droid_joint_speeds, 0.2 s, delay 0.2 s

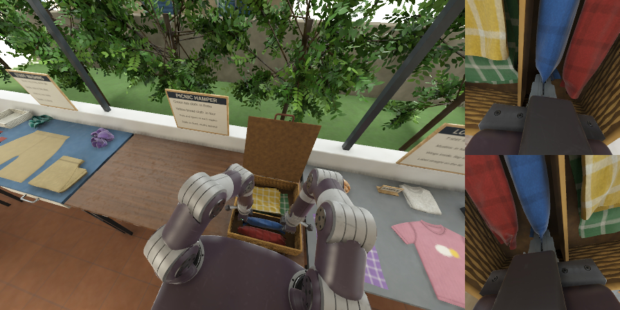R joints 1 58 42 84 0 -4 -92, 363 -195 32, 0 0 -100, 100 1 0, 7. L joints -26 50 60 62 0 7 -63, 357 46 32, 0 0 -100, -100 -2 0, 6. Torso joints 885. Base. Head 15 48. Camera 19 19 959, 64 17 -74, 26 -97 0

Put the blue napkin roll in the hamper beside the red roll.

[0.01, 0.02, 0.00, -0.02, 0.00, -0.01, 0.00, 0.93, 0.00, 0.03, -0.01, -0.02, 0.00, 0.00, 0.00, 0.94, 0.000, 0.000, 0.000, 0.00, 0.00, 0.00]
